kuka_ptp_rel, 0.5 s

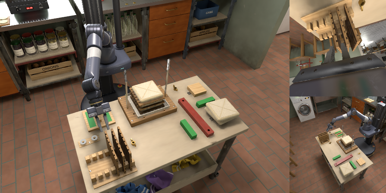R joints 22 60 44 27 36 -38, 792 -229 187, 71 1 -71, 0 100 1, 23. Torso joints 413. Base. Camera 1467 -333 1055, -64 31 -70, 42 91 1

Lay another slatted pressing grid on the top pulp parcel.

PTP_REL {A1 -0.39, A2 1.94, A3 -2.55, A4 -1.24, A5 0.48, A6 1.23}
